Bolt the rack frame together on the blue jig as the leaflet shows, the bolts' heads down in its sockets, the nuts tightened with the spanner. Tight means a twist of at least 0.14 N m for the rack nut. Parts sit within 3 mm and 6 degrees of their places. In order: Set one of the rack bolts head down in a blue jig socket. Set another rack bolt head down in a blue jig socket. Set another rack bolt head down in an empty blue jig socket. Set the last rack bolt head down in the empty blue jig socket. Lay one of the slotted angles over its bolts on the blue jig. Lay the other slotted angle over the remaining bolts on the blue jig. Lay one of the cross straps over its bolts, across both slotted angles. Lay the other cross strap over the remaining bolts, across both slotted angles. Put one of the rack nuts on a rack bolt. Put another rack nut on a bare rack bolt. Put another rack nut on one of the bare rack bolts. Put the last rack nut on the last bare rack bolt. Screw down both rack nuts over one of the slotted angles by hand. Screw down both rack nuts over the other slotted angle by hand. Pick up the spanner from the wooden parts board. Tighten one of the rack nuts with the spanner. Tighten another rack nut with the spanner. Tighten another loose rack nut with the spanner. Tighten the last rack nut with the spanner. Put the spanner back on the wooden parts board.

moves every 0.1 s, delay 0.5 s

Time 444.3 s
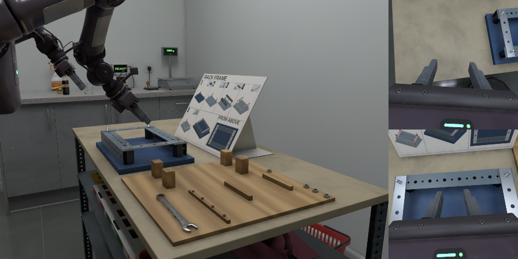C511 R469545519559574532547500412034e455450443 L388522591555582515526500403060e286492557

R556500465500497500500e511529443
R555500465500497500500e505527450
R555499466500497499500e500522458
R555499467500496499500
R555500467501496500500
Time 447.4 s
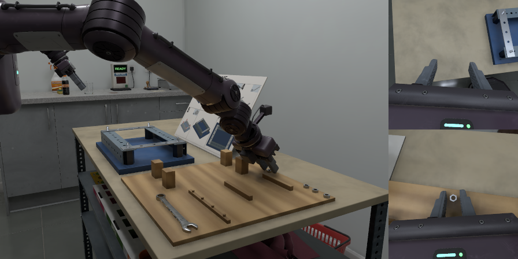C511 R556569465552574542563500422024e468481393 L388522590555582515526500403060e286492557

hold
R499500499500500500497
hold
R500499500500500500497
hold
R499499499
hold
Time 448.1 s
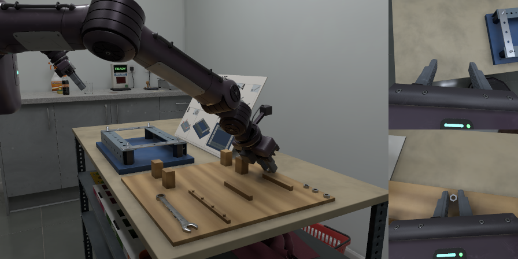C511 R556569465552574543563500422014e468482393 L388522590555582515526500403060e286492557

hold
hold
R499494500
R497486501
R493473505500499500500
R488462510500498500500e498480495
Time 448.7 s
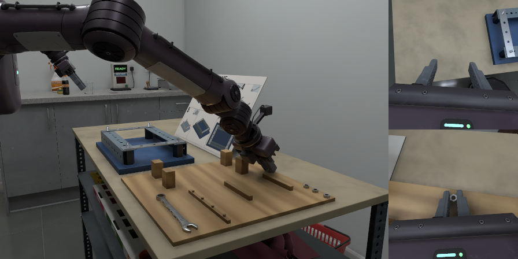C511 R556569465552574543563500422013e468482393 L388522590555582515526500403060e286492557

R479458518500497500500e496476494
R469460526500496500500e497478497
R461470535500494500500
R455482541500493500500
R451492544500493501500
R450497545500493501500
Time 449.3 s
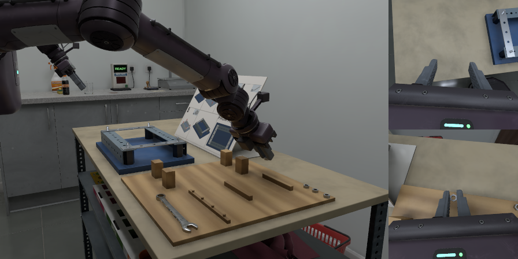C511 R553556469552574544565500424013e466473389 L388522590555582515526500403060e286492557

R449500545500492500500e504495523
R448499545500492500500e504495527
R448499545500493500500e503495530
R449500544500493500500
R449499544500492500500
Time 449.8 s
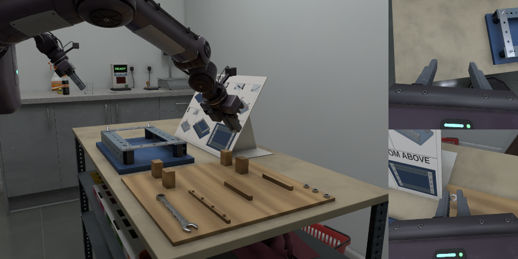C511 R529545490546574549573500432013e467467393 L388522591555582515526500403060e286492557

R449499544501492500500
R449500544501492500500
R449499544500493500500e494499545
R449499544500493500500e491500546
R450500544501493500500e488502545
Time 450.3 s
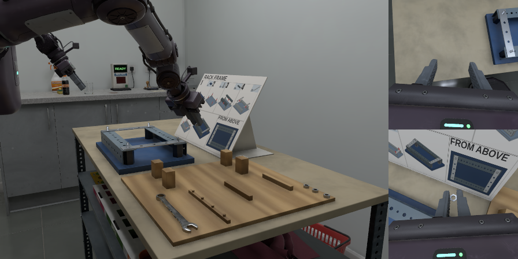C511 R501545517538574555582500443013e468465410 L388522591555582515526500403060e286492557

R455504539500493501500
R462507532500494500500
R473509521501496500500
R484507512501498500500
R493504504
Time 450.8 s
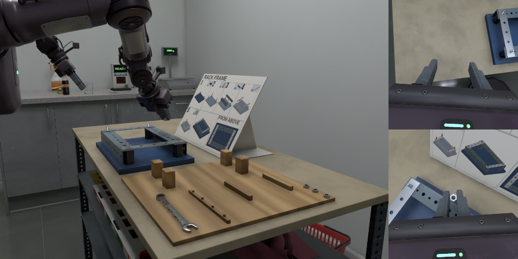C511 R473545543530574560590500456013e465466434 L388522591555582515526500403060e286492557

R497501500500499500500
hold
hold
R500498499
R501499500
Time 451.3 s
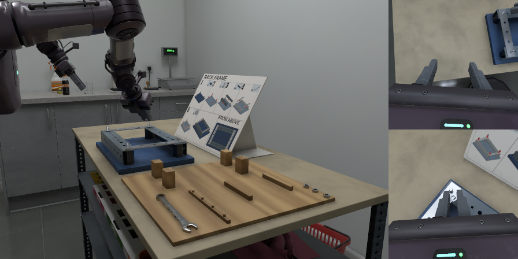C511 R458549557525574563593500463013e460469446 L388522591555582515526500403060e286492557

R501499501
R500500502
R501500503
R501500504
R502499504
R502499503
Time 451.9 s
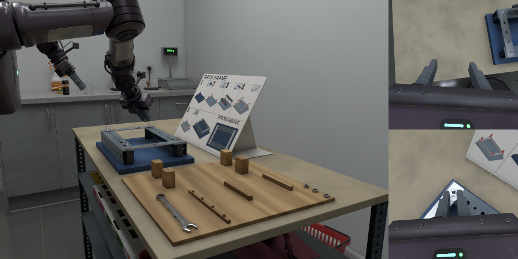C511 R458550557525574563593500463013e460470446 L388522591555582515526500403060e286492557

R501500503
R501501503
R500502502
R500502501
R500503499
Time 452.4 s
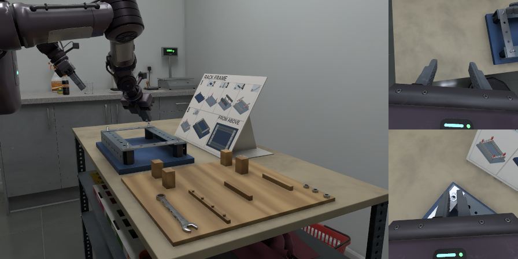C511 R459550560525574563593500463013e459470448 L388522591555582515526500403060e286492557

R500504498
R500504498
R500504499
R499503499
hold
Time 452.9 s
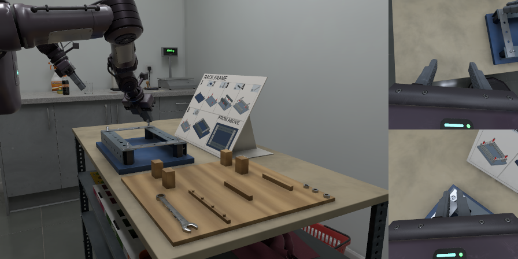C511 R459551562524574563593500463013e459472449 L388522591555582515526500403060e286492557

R499500498
hold
hold
hold
hold
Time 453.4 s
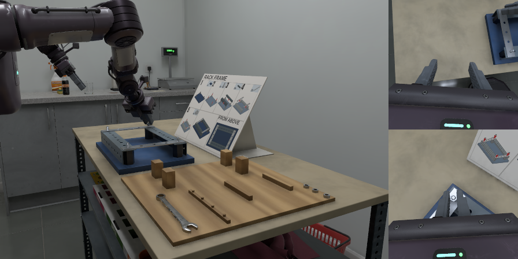C511 R459554562525574563593500463013e459473450 L388522591555582515526500403060e286492557

hold
hold
R499500498500500500511
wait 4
R500498499
hold
hold
hold
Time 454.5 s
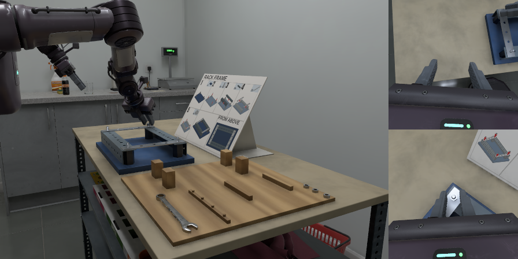C511 R459554562525574563593500463024e459473450 L388522591555582515526500403060e286492557

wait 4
R501494498
R502490496
R508485489500502500500
R516482480500503500500
R525483470500505500500
R534488460500506500500e513488467
R539493454500507500500
R541497452500508500500
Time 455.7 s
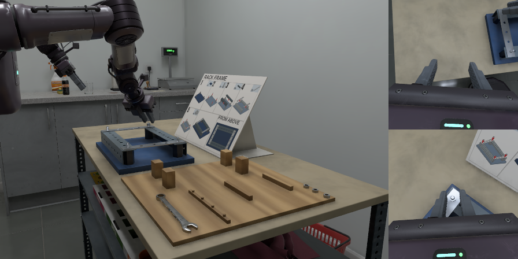C511 R461550560525574562593500462024e460471447 L388522591555582515526500403060e286492557

R542500450500508500500
R542500451500508500500
R542500451499508500500e503498461
R542499450499508500500e500496461
R542499450500508500500e499500463
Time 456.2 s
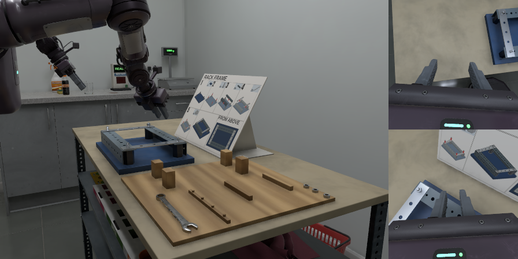C511 R480545538533574559587500451024e467465427 L388522590555582515526500403060e286492557

R542500450500508500500e497501464
R543500450500508501500
R542499451500508500500
R542499450499509500500
R542499450499509500500
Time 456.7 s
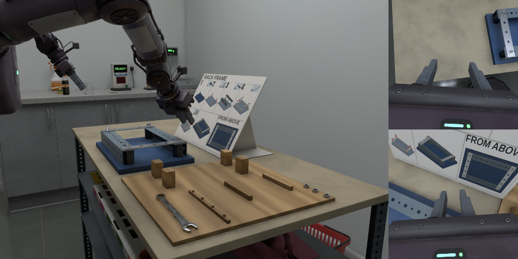C511 R503545510541574553579500438024e468465403 L388522591555582515526500403060e286492557

R542500450500508500500e494503480
R542500450500508500500e494502483
R542499450500508500500e495502487
R541499450500508500500e496510487
R541498451500508500500e498512491
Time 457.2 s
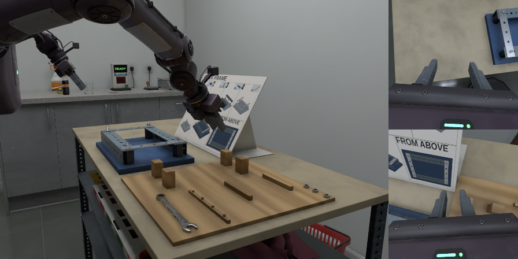C511 R527545483549575545568500426024e464467386 L388522591555582515526500403060e286492557

R541500450500508500500
R542500451500508500500
R541503451499508500500
R538510455499508500500
R534519459500507500500
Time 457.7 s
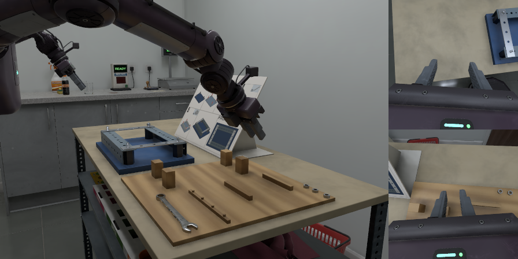C511 R550545455555575537556500417024e461470377 L388522590555582515526500403060e286492557

R527527466500506499500
R520530475500505499500
R511525485
R505517492
R501508497
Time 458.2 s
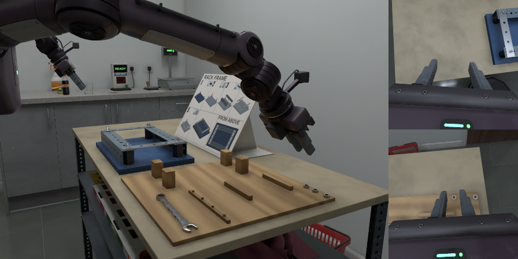C511 R572550429559576529543501410024e464475381 L388521590555582515526500403060e286492557

hold
R498499500500501500500
hold
hold
R499502500
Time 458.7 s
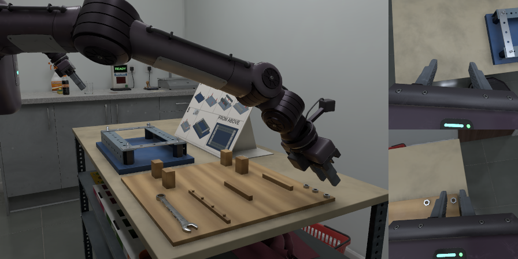C511 R579562421560575526539500408024e466483387 L388521590555582515526500403060e286492557

R499505500
R499509500
R499511500500499499500
R498511500
R499509500
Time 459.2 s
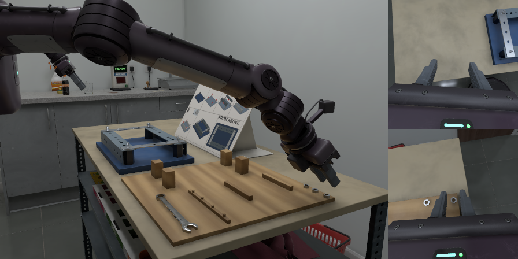C511 R579562421560576526539500408024e466484388 L388521590555582515526500403060e286492557

R499506500
R499503500
R499500499
hold
R498499499500500500497
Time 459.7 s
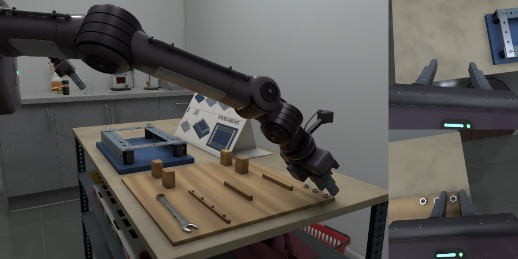C511 R579568421561575526540500408024e467487389 L388521590555582515526500403060e286492557

R498499499500500500496
R499499499
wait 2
R498499500500500500497
hold
R499499499500500500497
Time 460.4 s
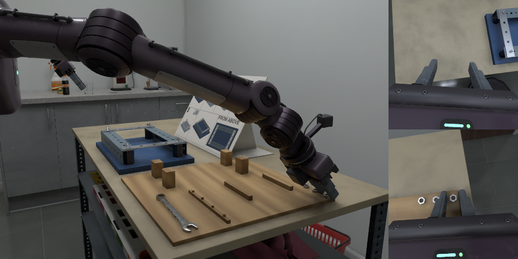C511 R579569421561575526540500408024e467488390 L388521590555582515526500403060e286492557

hold
R499499500500500500497
hold
hold
hold
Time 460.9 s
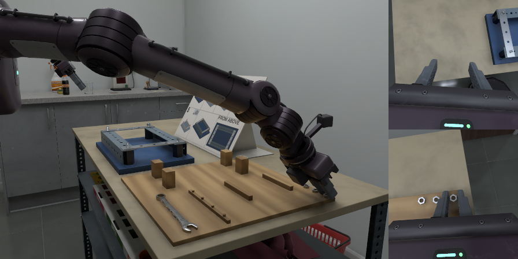C511 R579569421560575526540500408014e467488390 L388521590555582515526500403060e286492557

hold
hold
hold
R498499500
R497499500
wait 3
R498494500
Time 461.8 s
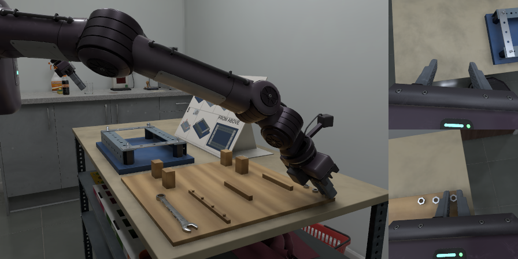C511 R579569421560575526540500408013e467488390 L388521590555582515526500403060e286492557

R497486502
R492473505500499500500
R485462509500497500500
R476457516500496500500e491471478
R467460524500495500500
R457471531500493500500
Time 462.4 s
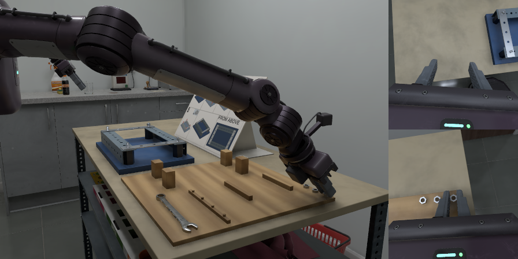C511 R578567422561575526539500408013e466486388 L388522590555582515526500403060e286492557

R450482536500491501500
R447492540500490501500
R445497541500490500500
R444500541500490500500e495497493
R444499541500490500500e498496498
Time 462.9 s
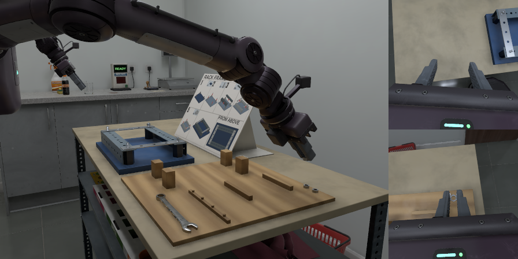C511 R563547433558575531547500412013e460473374 L388521590555582515526500403060e286492557

R444499541500491501500e501497502
R445500540500491501500e503497505
R445500540500490500500e506497510
R445500540501490500500e508494515
R445499540501490500500e510494519
